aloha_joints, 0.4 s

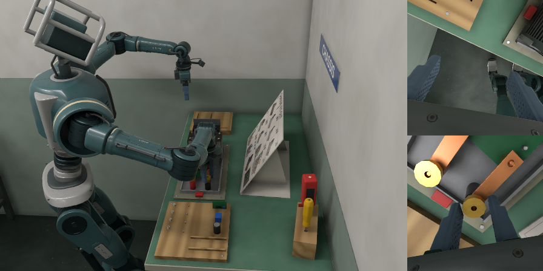R joints 71 35 -90 95 -106 80 -56, 460 -145 55, 0 0 -100, 90 44 0, 33. L joints 102 49 -105 84 -82 84 -160, 524 298 215, 0 0 -100, -24 -97 0, 84. Torso joints 448. Base. Camera 44 -1335 995, 28 81 -51, 94 -35 -4
[1.780, 0.853, -1.838, 1.474, -1.423, 1.474, -2.787, 0.77, 1.237, 0.620, -1.578, 1.652, -1.857, 1.393, -0.973, 0.30, 0.448, 0.000, 0.000, 0.000]

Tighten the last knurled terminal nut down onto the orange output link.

[1.780, 0.853, -1.838, 1.474, -1.423, 1.474, -2.787, 0.77, 1.287, 0.607, -1.646, 1.643, -1.820, 1.357, -1.911, 0.30, 0.448, 0.000, 0.000, 0.000]
